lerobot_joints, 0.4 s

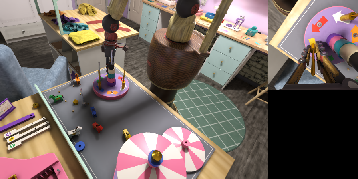R joints -11 14 44 99 -1 23 31, 507 86 75, 0 0 -100, 34 94 -1, 15. Torso joints 250. Camera 638 780 618, -29 -66 -70, -95 29 12
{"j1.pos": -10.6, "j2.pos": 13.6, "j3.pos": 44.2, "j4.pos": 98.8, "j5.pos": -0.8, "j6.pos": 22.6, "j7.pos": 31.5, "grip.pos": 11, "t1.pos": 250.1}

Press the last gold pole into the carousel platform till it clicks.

{"j1.pos": -10.6, "j2.pos": 13.0, "j3.pos": 44.3, "j4.pos": 99.4, "j5.pos": -0.5, "j6.pos": 22.4, "j7.pos": 31.0, "grip.pos": 0, "t1.pos": 249.2}
